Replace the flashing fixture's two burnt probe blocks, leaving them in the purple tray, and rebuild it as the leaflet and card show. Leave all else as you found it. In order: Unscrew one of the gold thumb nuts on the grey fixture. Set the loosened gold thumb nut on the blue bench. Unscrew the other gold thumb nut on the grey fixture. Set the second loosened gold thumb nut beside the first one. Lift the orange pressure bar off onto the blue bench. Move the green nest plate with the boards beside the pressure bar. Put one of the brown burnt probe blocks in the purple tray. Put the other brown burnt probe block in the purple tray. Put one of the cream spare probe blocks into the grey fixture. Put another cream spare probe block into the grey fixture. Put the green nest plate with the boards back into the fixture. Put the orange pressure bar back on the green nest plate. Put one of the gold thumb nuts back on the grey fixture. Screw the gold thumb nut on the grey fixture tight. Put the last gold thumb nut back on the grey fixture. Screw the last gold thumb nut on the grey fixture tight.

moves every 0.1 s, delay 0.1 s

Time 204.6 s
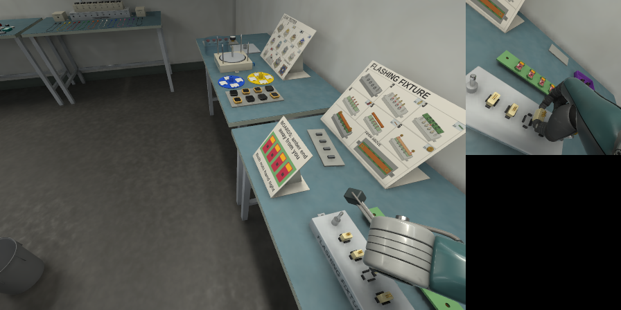C545 R580622284500600500598500522010t515529624i516563626m507545563r490543556l478541551e620557231

R498512499
R499504500
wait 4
R499500500
hold
Rt502511497i501489497m500500499l500501500
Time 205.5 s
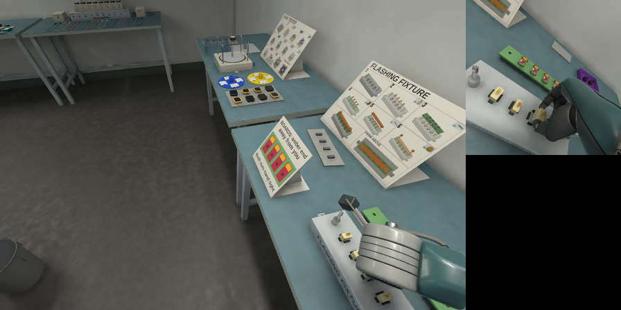C545 R580625284500600499598500522010t515529624i516563626m507545563r490543556l478541551e619559232

hold
hold
R500505499501500501500
R501511499501501501500
R501512499500501501500
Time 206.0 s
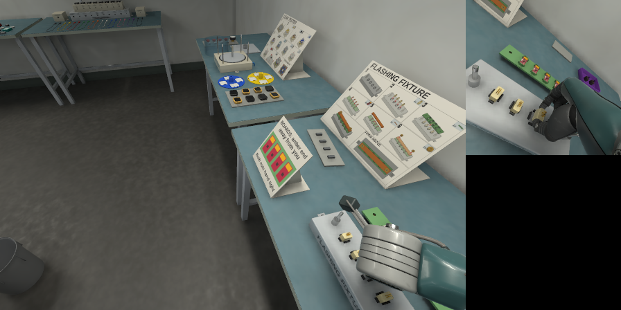C545 R580627284499600500598501522010t516529624i515563626m507545562r490543556l478542551e620560231

R499510500
R498508500
R499506500
R499504500
hold
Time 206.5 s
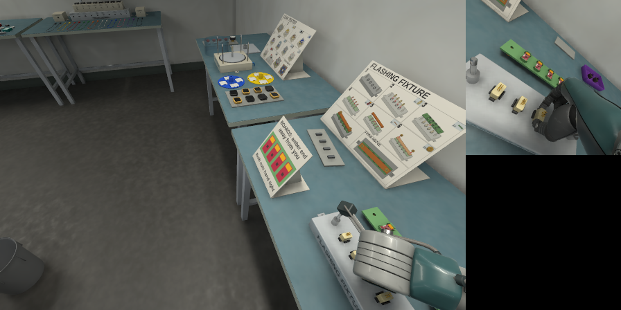C545 R580632284498600500598502521010t516529624i515563626m507545562r490543556l478542551e619562231

hold
Rt501506499i501494499
Rt501500500i500499500
Rt500499500i500501500
R499501499t500498500i500502500
Rt500498500i500502500
Rt500498500i500503500
Rt500495500i500508500m500499504r500498503l501498502
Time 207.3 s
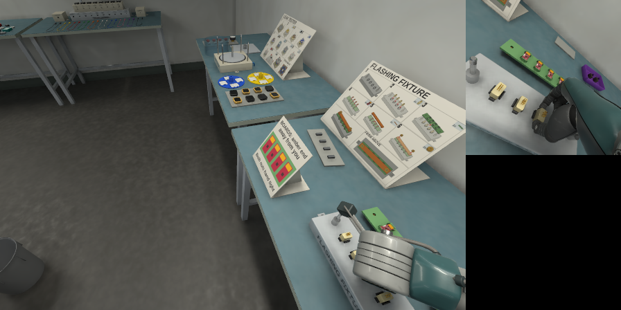C545 R580632284498600500598502521014t516526624i515565626m507545562r490543556l478542551e619562231

Rt500497500i500509499m500499506r500499503l500499503
Ri500504499m500500506r500498506l501498505
Rt499500500m500500506l500499504
R498494500m499500506e500495500
R498485500500500499500r500500502l500500502e501490500
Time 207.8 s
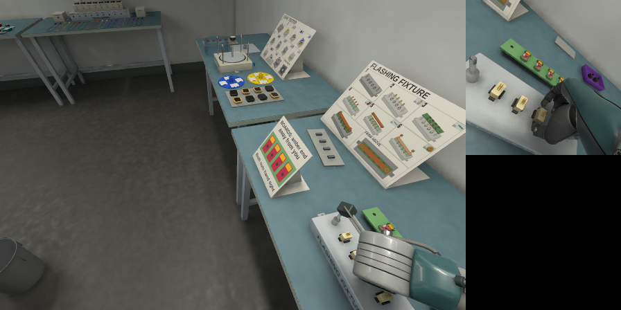C545 R580632284498600500598502521021t516522624i515572625m507544569r490541562l478540556e619563231

R499479500r500500502
R499479500500500499500m500500501r500500502l501500502
R499485500r500500502
R498493500
Rr500499501l500499501
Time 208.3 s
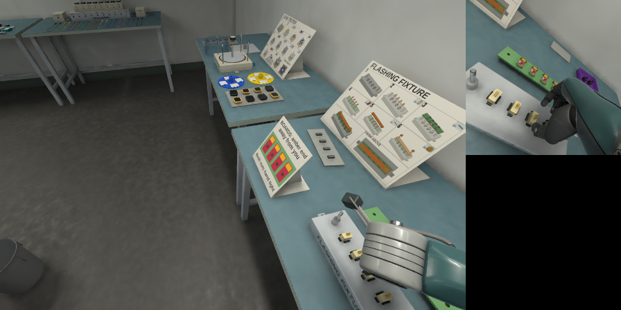C545 R580623284499600500598501521020t515523624i515572625m506543574r490541565l479540559e620558231

hold
R499500499
Rt500499500i500501501m500500501
Rt500492501i501510502m500501512
Rt500480502i501521502m499513534
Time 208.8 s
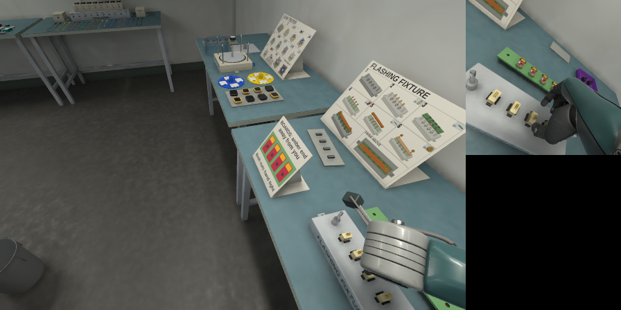C545 R580623284499600500598501521021t515522624i515573626m506543575r490540566l478539560e620558231

Rt500471500i504524500m497544547
Rt500474497i504521497m499557536
Ri507513497m501544516
Rm502525502
hold
